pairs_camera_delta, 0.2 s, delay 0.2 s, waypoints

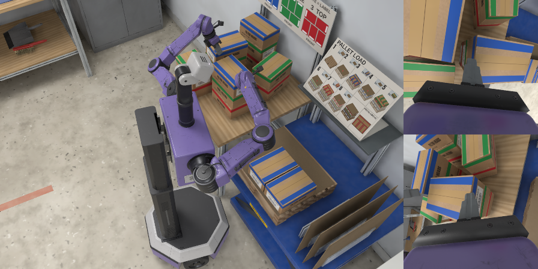R 238 -287 1941, 19 -16 97, 74 68 -3, 0. L 99 -459 2067, 43 55 72, 46 55 -70, 0. Base. Camera 1705, -2 -60 -80

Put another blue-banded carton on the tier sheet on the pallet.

R: position x=+0 y=+27 z=+41 | L: position x=+6 y=+34 z=+37 rotation rx=+0.0 ry=+0.3 rz=+0.2 grip=+1 | base forward=+0 left=+0 turn_left=+0.0
